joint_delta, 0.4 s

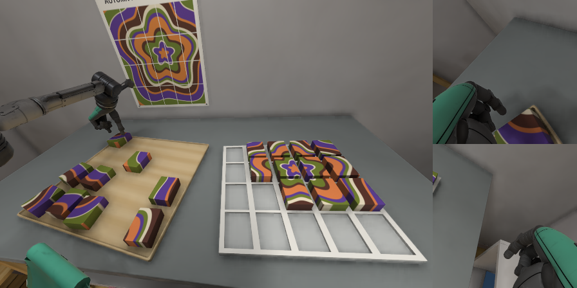R joints 152 91 -107 117 88 -87 27, 450 -380 226, 0 1 -100, 100 0 0, 40, tips 15 9 124, 15 84 125, 6 44 74, -9 40 66, -21 39 60. L joints 127 69 -122 62 65 -84 87, 514 673 66, 0 -1 -100, 7 -100 1, 38, tips 15 -10 124, 15 -83 126, 6 -43 74, -10 -40 66, -21 -39 59. Torso joints 184. Base. Head 24 26. Camera 173 37 384, 72 36 -59, 40 -91 -8

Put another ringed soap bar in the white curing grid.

R500500500500500500500499t500500500i500500500m500500500r500500500l500500500 L479503500508500512521506t500504500i500496500m500500499r500500500l500500500 B500500500
